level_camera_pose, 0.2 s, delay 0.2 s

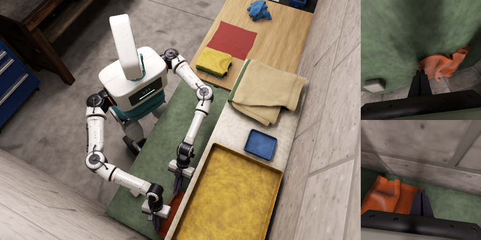R -125 1245 7, -2 84 -54, -95 16 28, 3. L -33 1244 180, -20 71 -68, 89 -16 -43, 3. Base. Camera 1298, -1 90 44, 100 1 0
R469811252498584446405516528003 L492811295480571432589484457003 B500500500

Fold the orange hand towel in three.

R467802256504583445408525529001 L489801300486570430587475458000
